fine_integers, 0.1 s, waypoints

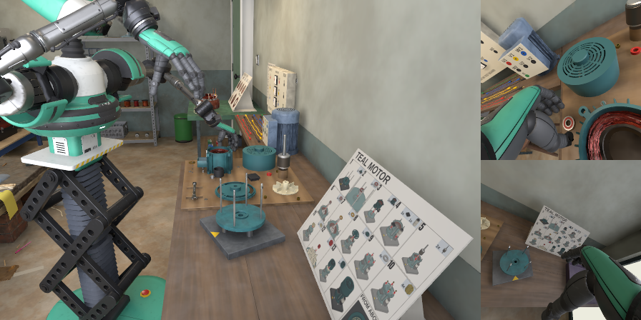R 461 -212 426, 0 0 -100, 100 0 0, 96, tips 15 -12 123, 21 106 124, 4 106 125, -13 107 122, -28 104 102. L 398 432 70, 0 -1 -100, -72 -69 1, 46, tips 15 -16 124, 21 -78 126, 4 -77 125, -12 -78 122, -28 -80 109. Base. Camera 782 -908 539, -22 91 -35, 97 24 0
46129,-21182,42583,-22220,-22191,20,9600,1494,-1203,12307,2112,10564,12424,394,10633,12532,-1255,10668,12163,-2815,10436,10223,39757,43161,7009,28793,-12329,133,4610,1508,-1635,12440,2092,-7757,12552,413,-7733,12534,-1241,-7831,12163,-2764,-7988,10941,0,0,0

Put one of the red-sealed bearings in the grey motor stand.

46041,-21232,42583,-22215,-22209,-3,9600,1492,-1200,12307,2112,10562,12425,393,10631,12533,-1256,10665,12164,-2815,10434,10224,39661,43843,5591,28961,-11897,109,4542,1430,-1618,12440,2093,-7770,12550,408,-7742,12535,-1243,-7768,12161,-2761,-8035,10942,0,-1,0
